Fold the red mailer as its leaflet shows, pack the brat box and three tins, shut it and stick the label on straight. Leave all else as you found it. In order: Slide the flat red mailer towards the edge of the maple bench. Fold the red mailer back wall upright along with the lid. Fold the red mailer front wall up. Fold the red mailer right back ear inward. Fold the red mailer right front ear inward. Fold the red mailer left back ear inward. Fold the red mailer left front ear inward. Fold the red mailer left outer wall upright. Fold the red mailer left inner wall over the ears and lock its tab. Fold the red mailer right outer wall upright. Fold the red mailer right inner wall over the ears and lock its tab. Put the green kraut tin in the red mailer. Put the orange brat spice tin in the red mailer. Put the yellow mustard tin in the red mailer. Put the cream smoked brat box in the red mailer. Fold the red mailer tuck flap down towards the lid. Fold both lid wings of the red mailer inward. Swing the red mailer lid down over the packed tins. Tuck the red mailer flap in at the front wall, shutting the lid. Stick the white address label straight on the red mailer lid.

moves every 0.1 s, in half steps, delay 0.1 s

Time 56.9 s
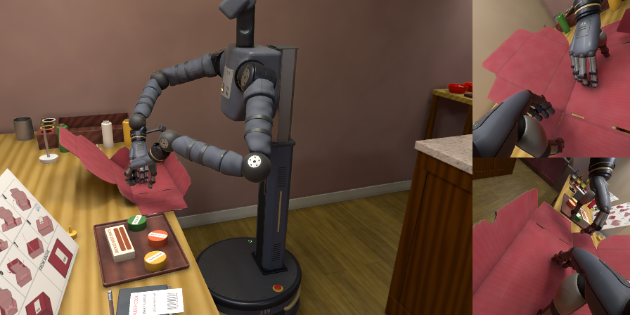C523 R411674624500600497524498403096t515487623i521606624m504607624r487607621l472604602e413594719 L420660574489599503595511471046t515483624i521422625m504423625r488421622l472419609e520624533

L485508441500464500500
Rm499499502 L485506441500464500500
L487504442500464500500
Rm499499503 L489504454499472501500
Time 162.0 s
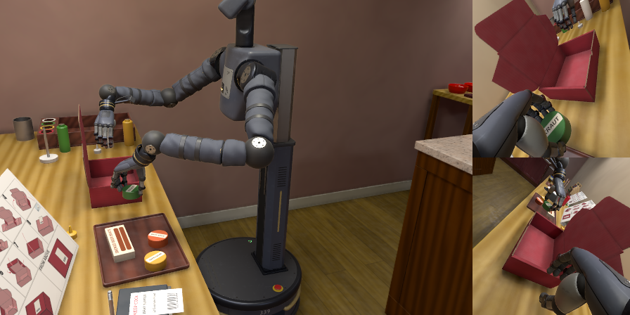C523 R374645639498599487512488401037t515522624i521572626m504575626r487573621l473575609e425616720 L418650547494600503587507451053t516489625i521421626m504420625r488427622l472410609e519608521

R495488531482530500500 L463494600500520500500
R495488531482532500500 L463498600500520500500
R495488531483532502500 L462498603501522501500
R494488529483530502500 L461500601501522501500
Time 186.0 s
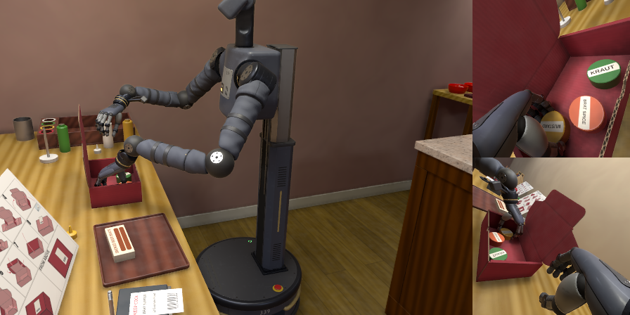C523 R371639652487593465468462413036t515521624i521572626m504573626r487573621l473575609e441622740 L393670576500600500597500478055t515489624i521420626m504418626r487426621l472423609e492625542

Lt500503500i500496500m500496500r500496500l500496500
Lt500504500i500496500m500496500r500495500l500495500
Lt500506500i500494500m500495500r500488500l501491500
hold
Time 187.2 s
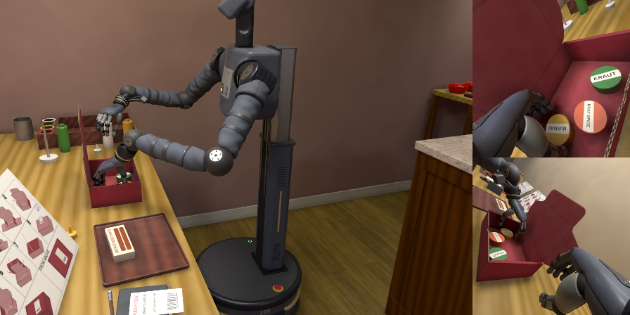C523 R371639652487593465468462413036t515521624i521572626m504573626r487573621l473575609e441622740 L393662576500600500598500478069t515496624i521412626m504411626r487411621l473410609e491623540

L518428460501490501500
L531460427500482503500
L543482406500476503500
L545492399500474503500
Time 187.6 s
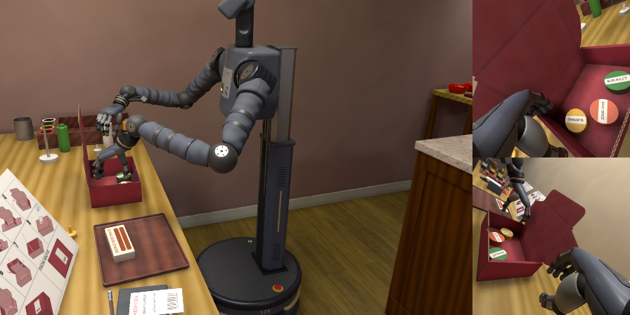C523 R371639652487593465468462413036t515521624i521572626m504573626r487573621l473575609e440622740 L398649565498600499599502487074t515498624i521409626m504409626r487408621l473407608e494617533

L542500399498474504500
L539504402500474506500
L535508400498476504500
L533512399500476503500
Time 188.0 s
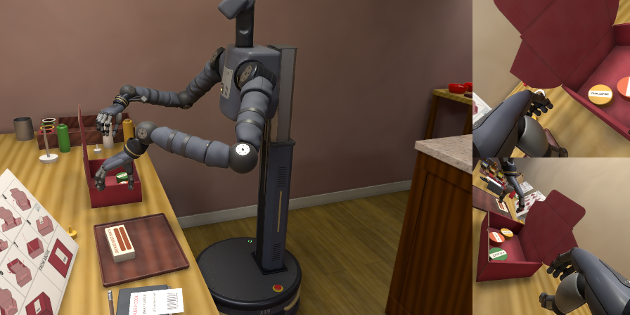C523 R371639652487593465468462413036t515521624i521572626m504573626r487573621l473575609e440622740 L407649543495600499600505507075t515498624i521409626m504408626r487408621l473407608e509613526

L530518398500474503500
L528522398498474504500
L528522398498476504500
L528520398500476506500
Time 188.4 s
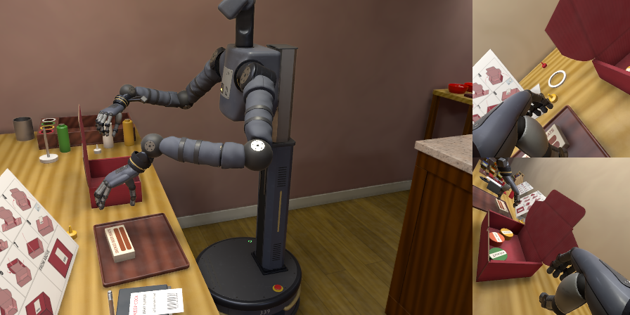C523 R371639652487593465468462413036t515521624i521572626m504573626r487573621l473575609e441622740 L413653521492600497596508525075t515498624i521409626m504408626r487408621l473407608e520609522

L527520401500476506500
L527522407498476504500e519486494
L518530436499484501500
L509536468499492501500
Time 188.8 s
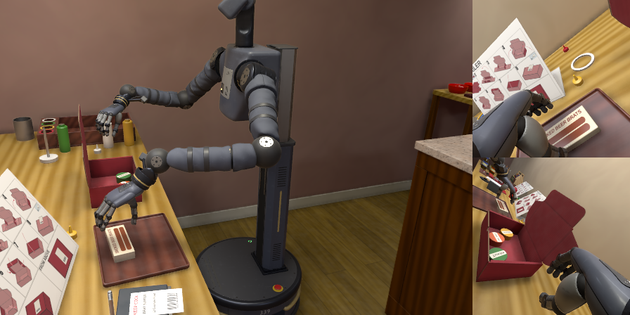C523 R371639652487593465468462413036t515521624i521572626m504573626r487573621l473575609e441622740 L419658500490599495590512542075t515498624i521409626m504408626r487408621l473407608e526606520

L502526490
hold
hold
hold
L500518503
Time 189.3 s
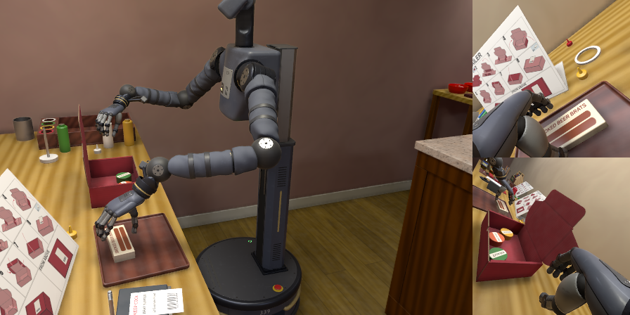C523 R371639652487593465468462413036t515521624i521572626m504573626r487573621l473575609e441622740 L419662498489599495589512543075t515498624i521409626m504408626r487408621l473407608e526607521

L500534503500502500500
L501542501
L500536500
L500522500
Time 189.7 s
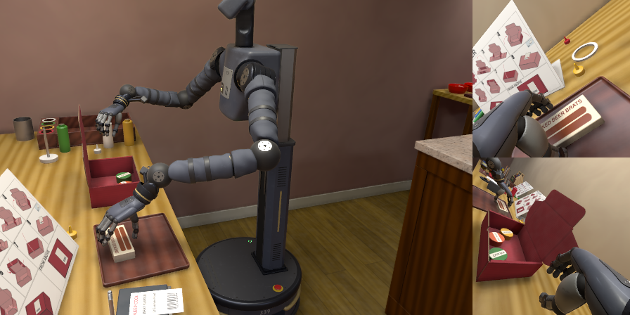C523 R371639652487593465468462413036t515521624i521572626m504573626r487573621l473575609e441622740 L420668498489599495590512543075t515498624i521409626m504408626r487408621l473407608e525610522

hold
hold
Lt500496500i500504500m500504500r500505500l500504501
Lt500495500m500505500
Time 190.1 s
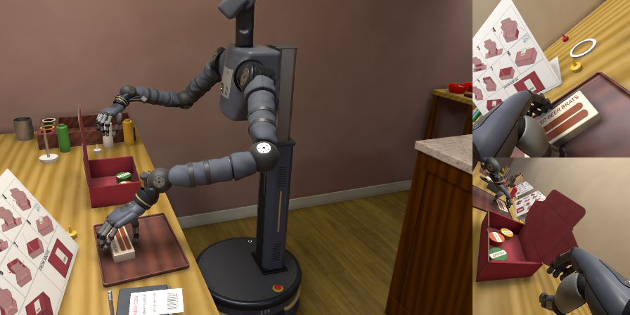C523 R371639652487593465468462413036t515521624i521572626m504573626r487573621l473575609e441622740 L420671498489599495590512542074t515498624i521409626m504409626r487408621l473407608e525611523

Li500504500m500505500r500505500l500505501
Lt500496500i500504500m500505500r500505500l500506500
Lt500496500i500504500m500505500r500505500l500506500
Lt500496500i500504500m500505500r500505500l500505500
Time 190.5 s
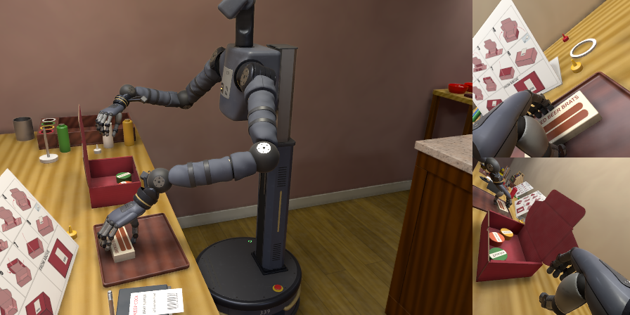C523 R371639652487593465468462413036t515521624i521572626m504573626r487573621l473575609e441622740 L420671498489599495590512543062t515492624i521415626m504415626r487415621l473416609e525611523

Lt500496500i500505500m500505500r500505500l500505500
Lt500496500i500505500m500505500r500505500l500505500
Lt500501500i500505500m500500499r501500500l500505500
Lt500497500i500501500m500501500r501500500l500501500
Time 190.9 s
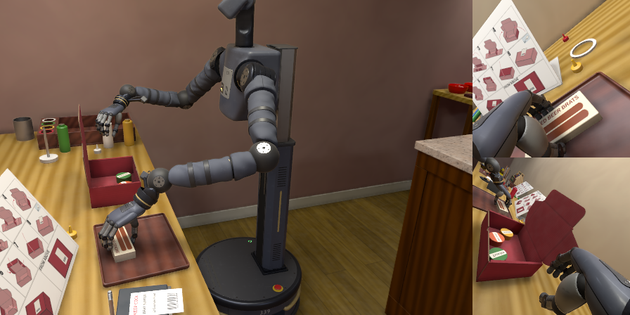C523 R371639652487593465468462413036t515521624i521572626m504573626r487573621l473575609e441622740 L419671498489599495590512542056t515491625i521420626m504420626r487420622l473422609e525611523

Lt500491500i500502500m500502500r500501500
Lt501485499i500504499m500504499
Li500506499
Lt500486498i500507499m500505499r500502500l500501500
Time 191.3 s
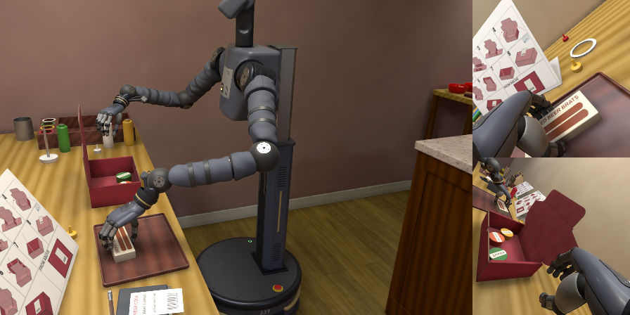C523 R371639652487593465468462413036t515521624i521572626m504573626r487573621l473575609e441622740 L420671498489599495590512542054t515489625i521420625m504420625r488420622l473423609e525611523

Li500508499m500506499l500502500
hold
Lt500487499
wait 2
L500474500
L500448506
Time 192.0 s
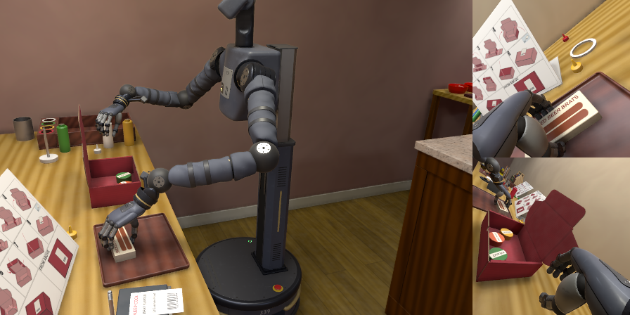C523 R371639652487593465468462413036t515521624i521572626m504573626r487573621l473575609e441622740 L419671498489599495590512543054t515489624i521420625m504421625r488420622l473424609e525611523

L494428524
L488426550
L478442578500502500500
L474466598500504500500
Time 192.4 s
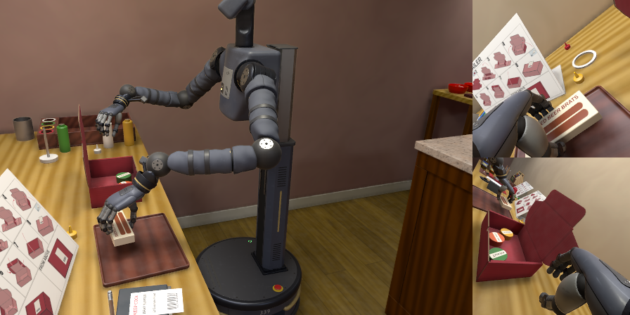C523 R371639651487593465468463413036t515521624i521572626m504573626r487573621l473575609e441622740 L418658503489599494590512543054t515489624i521420625m504421625r488420622l473424609e526607521

L471480606500504500500
L471480606501504499500
L472478607
L472480607500504500500t499486499r500502500
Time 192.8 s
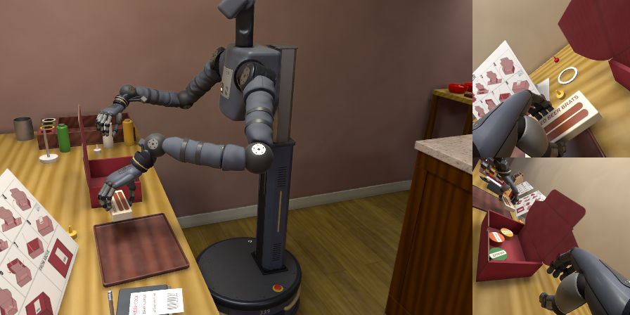C523 R371639651487593465468463413036t515521624i521572626m504573626r487573621l473575609e441622740 L412652525489599495591512540054t515489624i521420625m504421625r488420622l473424609e519613524

L468484606e441532530
L462488603500504500500e434530537
L457492602e431532545
L455496603500504500500e429530552
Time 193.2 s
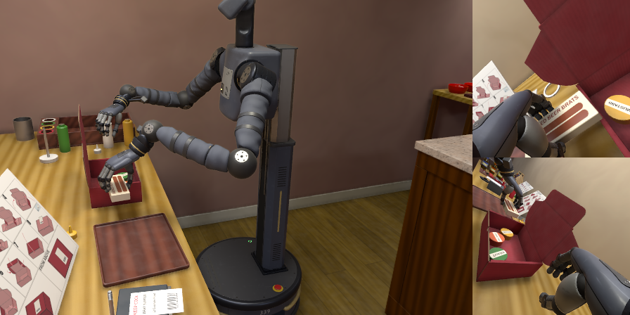C523 R371639652487593465468463413036t515521624i521572626m504573626r487573621l473575609e440622740 L405648548489599495592512538054t515489624i521421625m504421625r488420622l473424609e507621531

L454500602500504500500e427526556
L453500600500504500500e430520559
L453498600e430514562
L453498600501504501500
